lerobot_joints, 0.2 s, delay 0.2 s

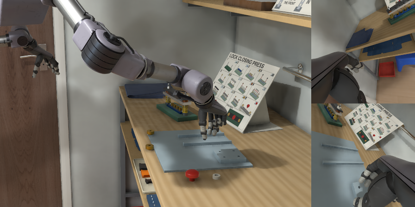R joints -17 57 90 69 -36 -19, 409 -563 101, 3 0 -100, 98 19 3, 32, tips 15 23 125, 23 71 125, 5 70 125, -11 40 66, -27 38 59. L joints -34 33 137 12 -63 26, 320 340 175, 0 0 -100, -100 0 0, 96, tips 15 12 123, 26 -105 124, 5 -106 125, -16 -106 122, -40 -102 103. Torso joints 605. Base. Camera -677 -1437 589, 67 70 -27, 72 -69 1
{"right_j1.pos": -16.5, "right_j2.pos": 57.0, "right_j3.pos": 89.9, "right_j4.pos": 69.1, "right_j5.pos": -35.6, "right_j6.pos": -18.8, "right_grip.pos": 34, "right_thumb_x.pos": 14.6, "right_thumb_y.pos": 23.3, "right_thumb_z.pos": 124.9, "right_index_x.pos": 22.6, "right_index_y.pos": 70.8, "right_index_z.pos": 125.4, "right_middle_x.pos": 5.0, "right_middle_y.pos": 70.4, "right_middle_z.pos": 125.1, "right_ring_x.pos": -11.3, "right_ring_y.pos": 40.4, "right_ring_z.pos": 66.3, "right_little_x.pos": -27.1, "right_little_y.pos": 37.9, "right_little_z.pos": 59.0, "left_j1.pos": -34.0, "left_j2.pos": 33.1, "left_j3.pos": 136.8, "left_j4.pos": 11.5, "left_j5.pos": -63.3, "left_j6.pos": 26.4, "left_grip.pos": 100, "left_thumb_x.pos": 15.0, "left_thumb_y.pos": 12.0, "left_thumb_z.pos": 123.1, "left_index_x.pos": 25.9, "left_index_y.pos": -105.4, "left_index_z.pos": 124.4, "left_middle_x.pos": 5.0, "left_middle_y.pos": -106.2, "left_middle_z.pos": 125.3, "left_ring_x.pos": -16.1, "left_ring_y.pos": -106.4, "left_ring_z.pos": 121.7, "left_little_x.pos": -39.7, "left_little_y.pos": -102.0, "left_little_z.pos": 103.2, "t1.pos": 604.9, "forward.pos": 0.0, "left.pos": 0.0, "turn_left.pos": 0.0}

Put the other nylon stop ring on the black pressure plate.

{"right_j1.pos": -18.6, "right_j2.pos": 61.7, "right_j3.pos": 74.2, "right_j4.pos": 98.7, "right_j5.pos": -32.7, "right_j6.pos": -48.4, "right_grip.pos": 34, "right_thumb_x.pos": 14.5, "right_thumb_y.pos": 23.3, "right_thumb_z.pos": 124.9, "right_index_x.pos": 22.5, "right_index_y.pos": 71.4, "right_index_z.pos": 125.4, "right_middle_x.pos": 5.0, "right_middle_y.pos": 71.0, "right_middle_z.pos": 125.1, "right_ring_x.pos": -11.3, "right_ring_y.pos": 40.4, "right_ring_z.pos": 66.4, "right_little_x.pos": -27.4, "right_little_y.pos": 37.8, "right_little_z.pos": 59.1, "left_j1.pos": -33.9, "left_j2.pos": 33.0, "left_j3.pos": 136.8, "left_j4.pos": 11.4, "left_j5.pos": -63.4, "left_j6.pos": 26.4, "left_grip.pos": 100, "left_thumb_x.pos": 15.0, "left_thumb_y.pos": 12.0, "left_thumb_z.pos": 123.1, "left_index_x.pos": 25.9, "left_index_y.pos": -105.4, "left_index_z.pos": 124.4, "left_middle_x.pos": 5.0, "left_middle_y.pos": -106.2, "left_middle_z.pos": 125.3, "left_ring_x.pos": -16.1, "left_ring_y.pos": -106.4, "left_ring_z.pos": 121.7, "left_little_x.pos": -39.7, "left_little_y.pos": -102.0, "left_little_z.pos": 103.2, "t1.pos": 604.9, "forward.pos": 0.2, "left.pos": -0.1, "turn_left.pos": 0.0}
